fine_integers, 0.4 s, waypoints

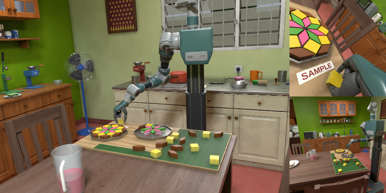R 191 -488 784, 1 0 -100, 40 -92 0, 21, tips 14 20 124, 15 70 126, 7 43 74, -10 40 66, -22 39 59. Base. Camera 1658 109 1302, -94 -27 -22, -26 96 -6
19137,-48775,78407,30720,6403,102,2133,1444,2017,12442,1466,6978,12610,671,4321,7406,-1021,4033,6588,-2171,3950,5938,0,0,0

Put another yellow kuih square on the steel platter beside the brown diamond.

19135,-48757,79223,30720,6403,100,1719,1547,2228,12437,1572,6631,12500,648,4325,7161,-1021,4034,6347,-2071,3949,5788,-4,14,0
